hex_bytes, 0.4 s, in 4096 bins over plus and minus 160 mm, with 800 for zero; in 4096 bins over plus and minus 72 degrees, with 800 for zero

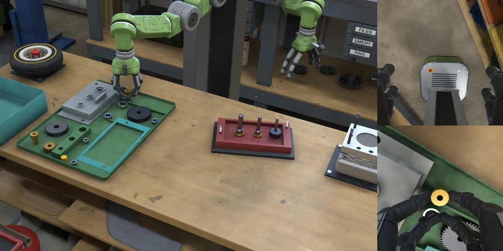R -196 941 1450, 0 100 0, 100 0 6, 19, tips 18 -17 146, 18 18 146, -18 5 146, -18 -5 146. L 453 953 1667, 0 100 0, -84 0 -54, 126, tips 18 74 147, 18 -74 147, -18 -74 147, -18 74 147. Base. Camera 984, 1 60 80, 100 -2 0

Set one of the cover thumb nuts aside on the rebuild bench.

8057FC75A800800800F6A800800800800800800800800800800800800800800800800800800000800800800800800800800800800800800800800800800
